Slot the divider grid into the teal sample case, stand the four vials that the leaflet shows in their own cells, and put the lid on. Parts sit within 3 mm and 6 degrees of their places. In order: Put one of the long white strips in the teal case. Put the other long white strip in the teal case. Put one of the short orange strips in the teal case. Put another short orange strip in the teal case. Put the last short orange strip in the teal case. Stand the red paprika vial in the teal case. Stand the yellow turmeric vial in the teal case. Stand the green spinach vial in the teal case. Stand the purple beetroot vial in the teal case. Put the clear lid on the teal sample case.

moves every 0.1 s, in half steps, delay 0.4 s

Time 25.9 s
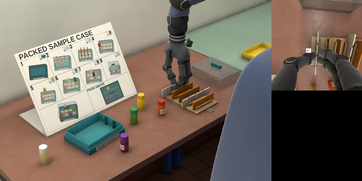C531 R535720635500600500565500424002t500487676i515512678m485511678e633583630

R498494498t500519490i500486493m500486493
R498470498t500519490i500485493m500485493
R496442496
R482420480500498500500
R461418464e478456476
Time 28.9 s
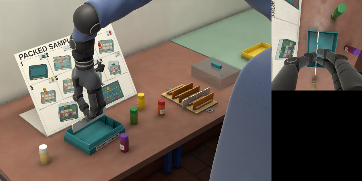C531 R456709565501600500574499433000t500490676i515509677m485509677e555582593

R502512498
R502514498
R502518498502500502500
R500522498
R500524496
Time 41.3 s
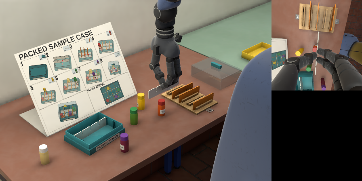C531 R518697593500600500568500427000t500490676i515510677m485509677e619568619

R407506441e407516467
R407510439500496502500e407520463
R405514441500496502500e408524459
R407522443500496502500e410530459
R411528445e412532457
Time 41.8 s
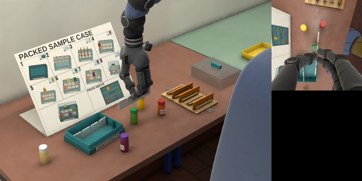C531 R492698577500600500571500430000t500490676i515510677m485509677e592569610

R430534455502498502500
R457538470502498502500
R479526484500498502500
hold
hold
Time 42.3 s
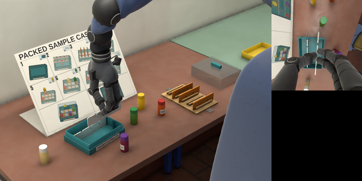C531 R468704562500600500573499432000t500490676i515510677m485509677e566575598

hold
hold
hold
hold
R502500500
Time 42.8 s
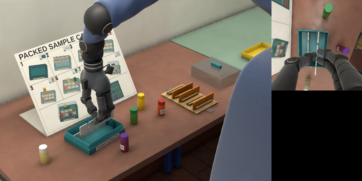C531 R463708559500600500574500433000t500490676i515510677m485509677e559580595

hold
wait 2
R500504496
R501510494500498498500
R500514496
R500516498
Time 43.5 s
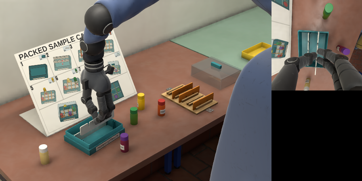C531 R464709560500600500574500433000t500490676i515510677m485509677e559580595

R502518498
R502520498
R500524498
R500526498
R500526498
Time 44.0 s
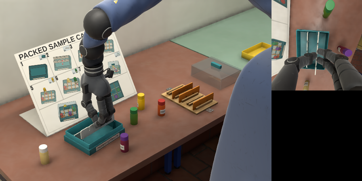C531 R464712559501600500574499433000t500490676i515510677m485509677e558582595

R500522498
R500512498
hold
hold
Rt500514493i500488495m500489495
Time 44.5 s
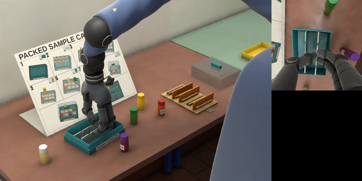C531 R464720559501600500574499433000t500490676i515510677m485509677e556586597

Rt500505498i500496499m500496499
Rt500499500i500501500m500501500
Rt500498500i500502500m500502500
Rt500497500i500503500m500503500
Rt500497500i500504500m500504500
Rt500497500
Rt500497500m500503500
Ri500502500
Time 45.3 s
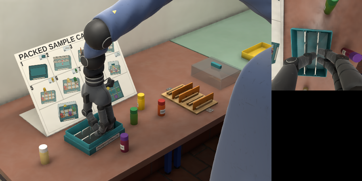C531 R464721559501600500574499433002t500488676i515512678m485511678e556588597

Rt500498500
Rm500501500
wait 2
R502474498t500491500i500509500m500509500
R510448503500502500500t500484500i500516500m500516500
R538440518500510500500e547460517
R567448533500516500500
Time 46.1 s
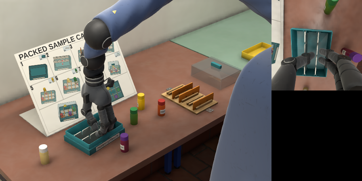C531 R464721559501600500574499433011t500482676i515516678m485516678e556588597

R586460543500518500500t500497500
R592472545500520500500
R594480545500520498500m500501500e588486549
R592482545500520498500e586488543
R592484545500520498500e590492543
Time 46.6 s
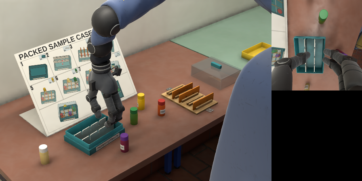C531 R471710563500600500570500428042t500467676i515531678m485531678e565580601

R592488545500520498500e590496541
R592492545500520498500e591498537
R592494545500518498500e593500533
R592494545500518498500e595502531
R592496545500520498500e598504528
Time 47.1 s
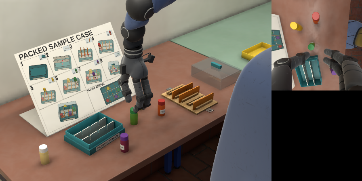C531 R497704576499600500555501417044t500466676i515532678m485532678e591576614

R592500545500520498500e598506524
R592502545500520498500e598510522
R592502545500520498500e599512520
R592508545500518498500e599516516
R588516543500518498500e595522513
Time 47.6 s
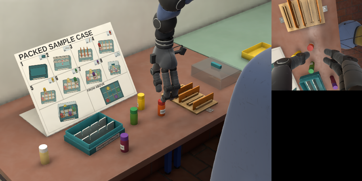C531 R522703589499600500539501408044t500466676i515532678m485533678e618575623

R583522538500518498500e587526512
R561526530500516498500e561526512
R536528518500510498500e533522509
R516518506e513518507
R502504500502502500500e504510502
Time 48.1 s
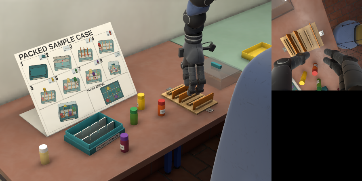C531 R548706602499600500522500402044t500466676i515532678m485533678e645579628

hold
hold
hold
hold
hold
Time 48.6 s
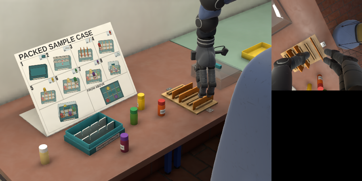C531 R557712608500600500513500401044t500466676i515532678m485533678e655583630

R498496496
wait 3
R498518498500500498500
R498538496
R498542496
R500534498
R500518498
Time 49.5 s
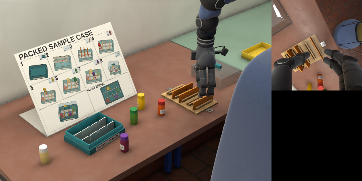C531 R557711607500600500513500401044t500466676i515532678m485533678e655583629

hold
hold
hold
hold
Rt500509502i500493502m500496500
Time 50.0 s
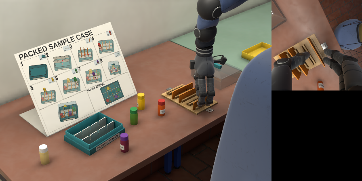C531 R557721607501600500513500401044t500466676i515532678m485533678e651589632

Rt500511501i500492501
Rt500512500i500491500
Rt500514498i500489498
Rt500514497i500489498
Rt500512498i500489498
Ri500490498
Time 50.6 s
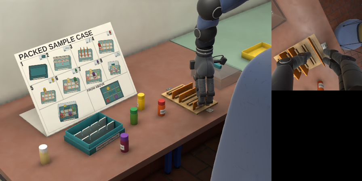C531 R557720607501600500513500401034t500473678i515528679m485530678e651589632

Ri500491498
Rt500503499
Rt500503498i500495499m500499500
Rt500504498i500494498
Ri500491497
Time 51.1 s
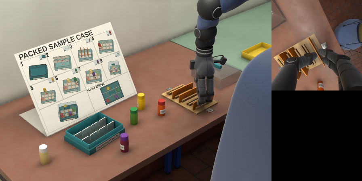C531 R557720607501600500513500401007t500491675i515512677m485529678e651589632

R500492498i500490496
R500470498i500489495e513484493
R494444495500502500500e513468485
R471432483500514500500e493464485
R446434473498526502500e465468485
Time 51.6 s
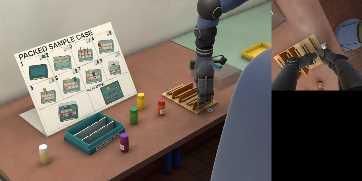C531 R557720607501600500513500401004t500492675i515508676m485529678e651589632

R423450462498532502500
R410468455498536502500
R404480453500538502500e410496495
R404482453500538502500e408496491
R404484451500536502500e410502491
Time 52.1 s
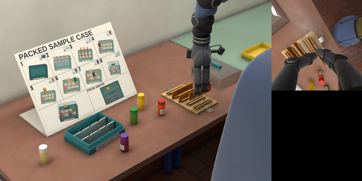C531 R551707605500600500503500400004t500491675i515506676m485529678e649580629

R404490451500536504500e411508489
R404492453500538504500e413510488
R404492453500538504500e411514485
R404494451500536504500e411514481
R404498451500536504500e410516477
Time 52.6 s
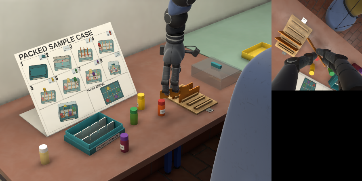C531 R526701592498600499468499405004t500491675i515506676m485529678e624578626

R404498453502536504500e410518473
R404500453502538504500e409520469
R404502451502538504500e411520467
R404506451502536504500e409522463
R404508451502536504500e410526459
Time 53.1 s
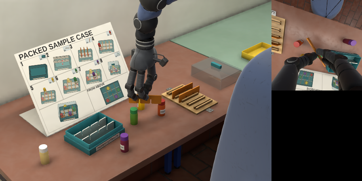C531 R500700579496600500437498422004t500491675i515506676m485529678e598580620

R404510451502538504500e410530455
R406518453502536504500e410534451
R412524457502534504500e416536452
R435528468504528502500
R462530478504520502500
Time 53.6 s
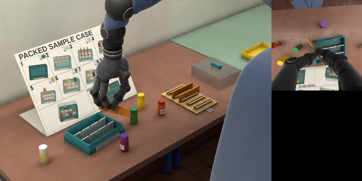C531 R473702567495600502414497449004t500491675i515506676m485529678e572585609

R483520490502510504500
hold
R502496500500500502500
hold
R502498498
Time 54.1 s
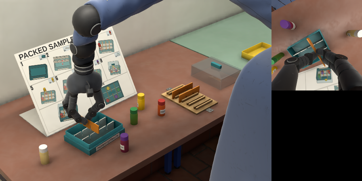C531 R453709557495600506403497475004t500491675i515506676m485529678e552593597

R502502498500502500500
R502504498
R502508498
R502512498
R504510496
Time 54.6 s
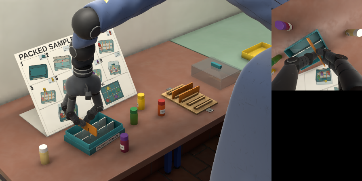C531 R453710557494600506403495477004t500491675i515506676m485529678e552594597

R505506492
R505506494
R502512496
R500518500498500498500
R500520500494500497500
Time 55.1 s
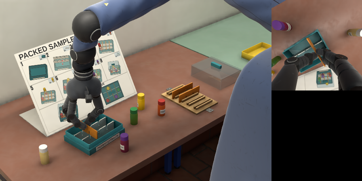C531 R453712556494600505403495478004t500491675i515506676m485529678e552596598

R500520502494500497500
R500520502494500495500
R498518500
R498514498498500498500
R500506498
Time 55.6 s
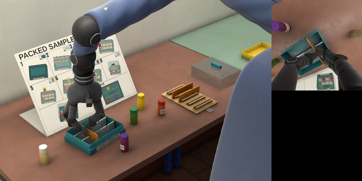C531 R454717556495600504403496478004t500491675i515506676m485529678e551599599

hold
hold
hold
hold
hold
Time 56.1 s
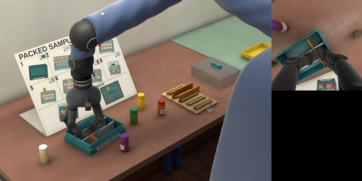C531 R453721556498600500403498478004t500491675i515506676m485529678e550603599

R502500498
hold
R502498500
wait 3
Rt500491501i500509502m500503500
Rt500488501i500511502m500505500
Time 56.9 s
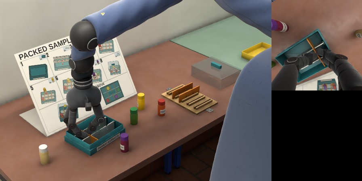C531 R454721556498600500403498478004t500491675i515506676m485529678e550603599

Rt500488501i500511503m500506500
Rt500496501m500502500
Rt500503501i500501501m500499500
Rt500508501i500499501
Rt500508500i500497500
Rt500503500i500496500
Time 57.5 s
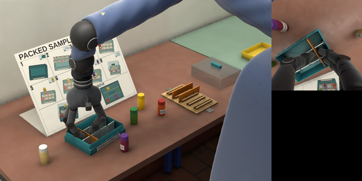C531 R454721557498600501403498478022t500480676i515515678m485534678e550603599

Rt500498499i500498499
Rt500497500i500501500
hold
Ri500502500
R500494498t500499500e500494498
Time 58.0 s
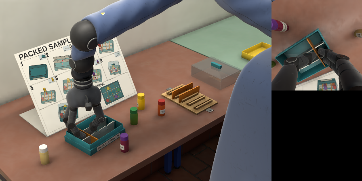C531 R454721557498600500403498478013t500487677i515512678m485532678e550603599

R502472498500498500500i500501500e506478497
R510448503500494500500
R536442522500482500500
R562450540500470498500
R575462552498464498500
R581472554498464498500e578466544
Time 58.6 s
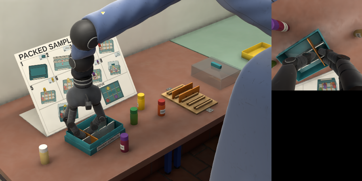C531 R454719557498600500403498477017t500484677i515514678m485532678e550601599

R583480556500464498500e582466542
R583482554500462498500e583470540
R583486554500464498500e583478538
R583486556500464498500e583478534
R583490556500464498500e583480530
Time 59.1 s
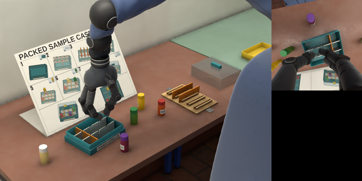C531 R469708567498600500412498453017t500484677i515514678m485532678e567590608

R583490554500464498500e582484528
R583494554500464498500e582486526
R581496554500464498500e582486522
R581496556500464498500
R583496556500464498500
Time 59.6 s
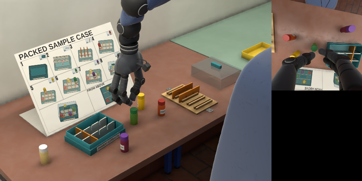C531 R490705582498600500431498427017t500484677i515514678m485532678e591582618

R583500554500464498500e581492514
R581502554502464498500
R581504554502464498500
R581508554500464498500e577502510
R581516552500464498500e576504507
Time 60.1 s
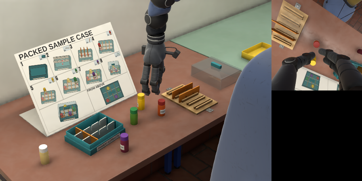C531 R515704599498600499463498407017t500484677i515514678m485532678e616579625

R574520549502466498500e568508507
R555526535502472498500
R534526521502480498500
R515518508502490498500
hold
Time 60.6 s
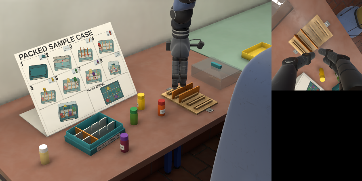C531 R535706614499600499494499400017t500484677i515514678m485532678e638578627

hold
R498496498500500500500
hold
hold
hold
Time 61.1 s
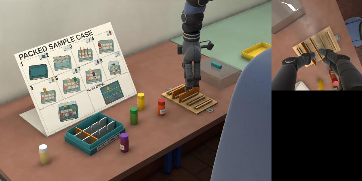C531 R546712621500600500513500401017t500484677i515514678m485532678e645580629

hold
hold
R496496496
hold
hold
R500498498
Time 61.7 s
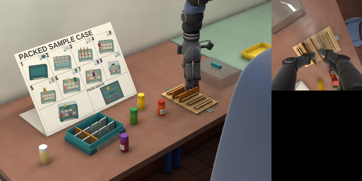C531 R546712621500600500513500401017t500484677i515514678m485532678e645580629

hold
R498508498
R496526498
R496536500
R498536500e487522511
R500526498
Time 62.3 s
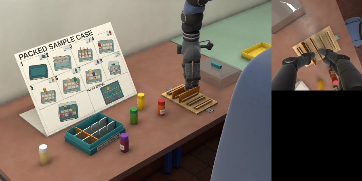C531 R546712621500600500513500401017t500484677i515514678m485532678e645580629

hold
hold
R498496496
hold
Rt500508498i500492497m500496500
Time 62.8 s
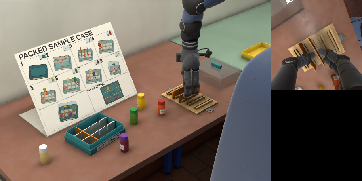C531 R546720621500600500513500401017t500484677i515514678m485532678e642585631

hold
Rm500497500
Rt500503499
Rt500504499i500495499
Rt500506498i500493498
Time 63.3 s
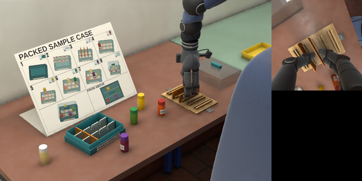C531 R545720621500600500513500401014t500485676i515513677m485531678e642585631

Rt500507498i500492498
Ri500491497
Ri500490496
Ri500489495
hold
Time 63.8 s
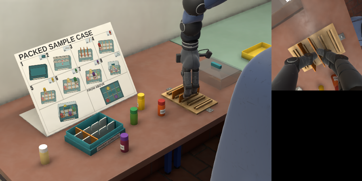C531 R545720621500600500513500401005t500491675i515508676m485529678e642585631

hold
R500470498
R496442496500502500500
R477430484500514500500
R457434470500526500500e473470483
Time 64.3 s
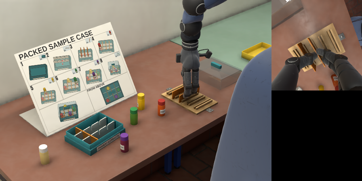C531 R545720621500600500513500401004t500492676i515507676m485529678e642585631

R438450460500532500500e451478487
R426466451498536502500e438492492
R421478446498538502500
R421482446500538502500
R421486446500536502500
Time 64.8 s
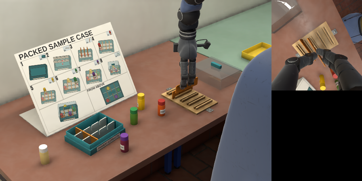C531 R541707618499600500503500400004t500492676i515507676m485529678e641578628

R419488446500536504500e429508491
R419492444500538504500e427508489
R421492444500538504500e427514489
R421494444500536504500e423516486
R419496444500536504500e421516482
